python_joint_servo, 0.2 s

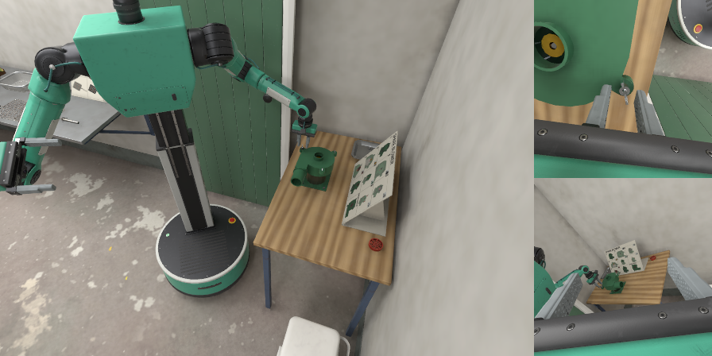R joints 19 37 7 118 -62 79 -19, 480 -226 647, 9 99 -11, 91 -13 -40, 110. L joints -52 16 49 105 47 -77 -77, 46 613 172, 1 -1 -100, -59 -81 1, 30. Torso joints 919. Base. Camera 1147 155 1151, -68 16 -72, 26 97 -2
right.servo_j([0.325, 0.651, 0.118, 2.056, -1.085, 1.387, -0.340])
right.gripper.move(0.110)
left.servo_j([-0.911, 0.278, 0.854, 1.840, 0.827, -1.348, -1.335])
left.gripper.move(0.030)
torso.move(0.919)
base.move(0.000, 0.000, 0.000)

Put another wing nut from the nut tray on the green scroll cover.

right.servo_j([0.326, 0.651, 0.116, 2.056, -1.086, 1.387, -0.340])
left.servo_j([-0.872, 0.270, 0.932, 1.836, 0.808, -1.405, -1.135])
